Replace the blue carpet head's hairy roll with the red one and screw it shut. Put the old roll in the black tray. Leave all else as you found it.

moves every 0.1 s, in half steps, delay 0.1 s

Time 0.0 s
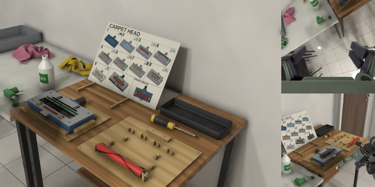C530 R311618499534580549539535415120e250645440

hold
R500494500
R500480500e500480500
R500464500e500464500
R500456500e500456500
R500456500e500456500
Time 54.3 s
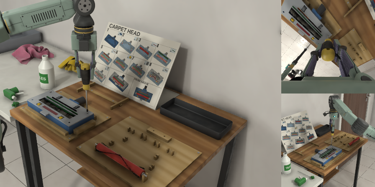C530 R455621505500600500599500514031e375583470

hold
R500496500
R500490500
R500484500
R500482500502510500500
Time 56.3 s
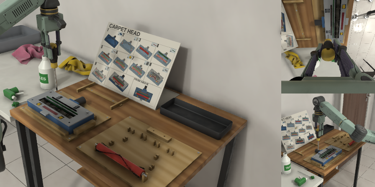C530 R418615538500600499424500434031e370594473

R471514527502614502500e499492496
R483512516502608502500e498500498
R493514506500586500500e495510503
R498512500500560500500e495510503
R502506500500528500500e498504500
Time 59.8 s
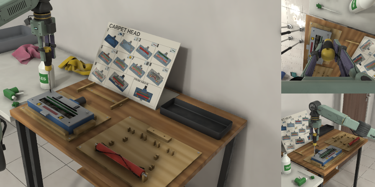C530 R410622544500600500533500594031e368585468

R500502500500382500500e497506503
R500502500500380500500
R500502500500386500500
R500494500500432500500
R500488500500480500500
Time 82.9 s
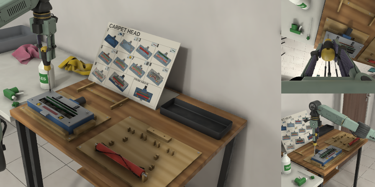C530 R410621544500600500596500473031e368587469

R500502502500386500500e501492496
R500502500500386500500e498500498
R500502500500388500500e497508503
R500502500500386500500
R500502500500388500500e500498498
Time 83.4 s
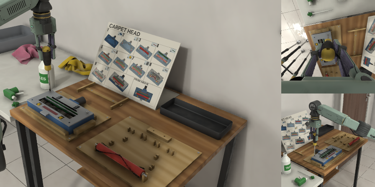C530 R410621544500600500572500570031e368585468

R500502500500386500500e497506503
R500502500500386500500
R500502500500384500500e502496498
R500502500500388500500e500506502
R500494500498432500500
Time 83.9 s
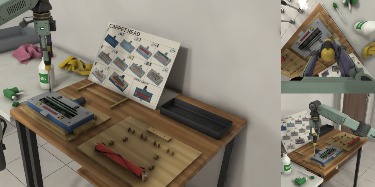C530 R410621544500600500475500597031e368585468

R500488500498486500500
R500486498500550500500
R500492500500596500500
R500500500500616500500
R500502502500614500500
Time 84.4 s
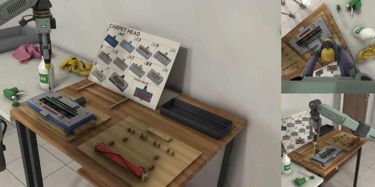C530 R410619544500600500482500598031e369586469

R500498500500614500500
R500498500500612500500
R500500500500616500500
R500500500500616500500
R500500500500612500500
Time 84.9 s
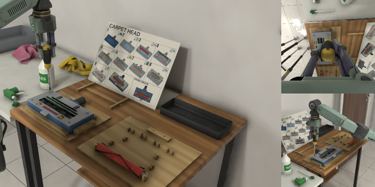C530 R410619544500600500577500563031e369590471

R500500500500614500500
R500500500500616500500
R500500500500612500500
R500500500500614500500
R500500500500614500500
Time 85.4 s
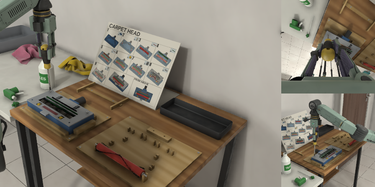C530 R410619544500600500589500455031e368593472

R500498500500614500500
R502498500500614500500
R502500500500612500500e500498500
R500500500500612500500e499490496
R498500500500616500500
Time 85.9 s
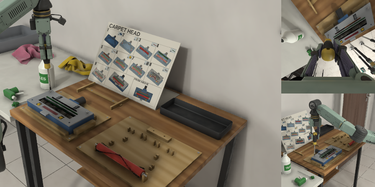C530 R410619544500600500516500401031e368594472

R500500500500614500500
R500500500500614500500
R500500500498610500500
R500500500498590500500e502498500
R500498500500568500500e501484494
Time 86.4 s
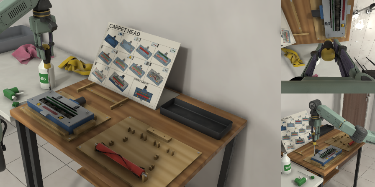C530 R410619544500600500417500444031e369595473

R500498498500536500500
R500500500500512500500
hold
R500500500
hold
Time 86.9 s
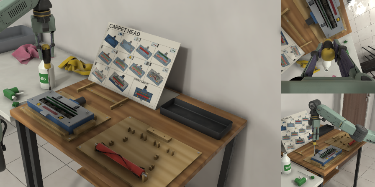C530 R410619544500600500407500464031e368593472

R498500502
R499502504
R498504502
R500506500
R500508500500490500500
R500508500500472500500
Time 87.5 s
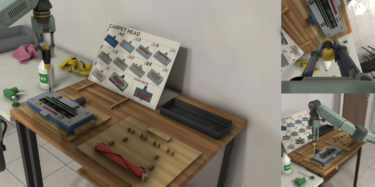C530 R410620544500600500407500464031e368593472

R500506500500438500500
R500502500500408500500
R500502500500394500500
R500502500500392500500
R500502498500388500500
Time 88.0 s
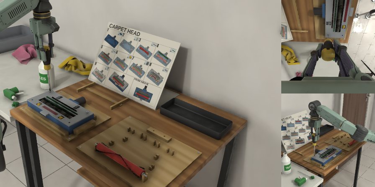C530 R410621544500600500454500411031e368592471

R502502498500390500500
R502502500500390500500
R502502500500390500500
R502504500500388500500
R502504498502388498500
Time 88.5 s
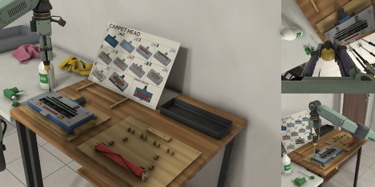C530 R410621544499600500552500414031e368588470

R500504500500390498500e497484488
R500504502500390498500
R502504502500390500500
R502504500500390500500e498502500
R500504500500388500500
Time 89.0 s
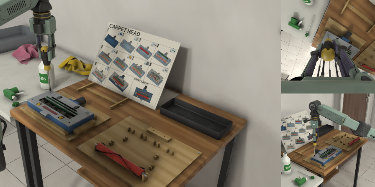C530 R410621544500600500600500499031e368585468

R500504500500390500500e500500502
R500504500500390500500e497508503
R500504502500388500500
R500504502500386500500
R500504500500390500500e498506502
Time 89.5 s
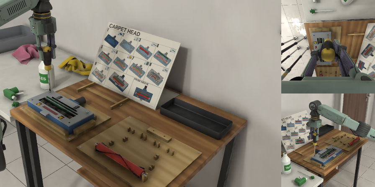C530 R410621544500600500561500579031e368585468

R500504500500430500500
R498502500500474500500
hold
R500504500500500500500
hold
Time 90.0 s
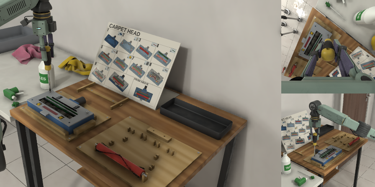C530 R410621544500600500512500599031e368586468

R500502502500500500505
R500496502
R500490500
R500484500500502500500
R500478500
R504466499
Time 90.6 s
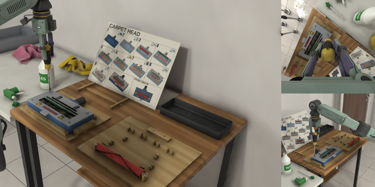C530 R410619544500600500512500599031e369585468

R508456492
R529452473500504498500e510490500
R554460451499510496500e500500500
R573484432497512497500e489502496
R586504419497514495500e485506497
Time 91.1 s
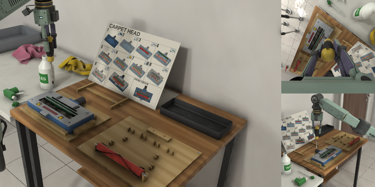C530 R416609539502600500516500599031e371582468

R591514414496514493500e489516507
R593518413494514493500e497524513
R594518415494514493500e507518515
R595516413494516493500e515510513
R592516416496516493500e521504512
